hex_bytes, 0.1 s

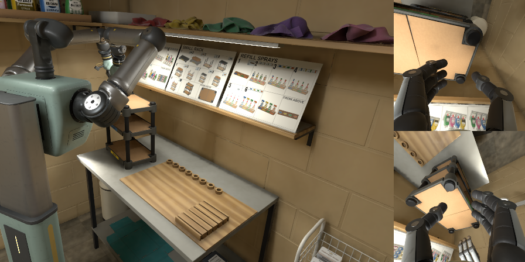R -397 346 1411, -8 96 26, -96 0 -30, 48, tips 0 -34 145, 23 32 146, 0 32 147, -23 32 147. L -508 361 1686, 17 97 19, -69 -1 72, 48, tips 0 33 145, 23 -31 146, 0 -32 146, -23 -32 146. Base. Camera 1619, 2 37 93, 100 -6 0

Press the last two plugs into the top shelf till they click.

done
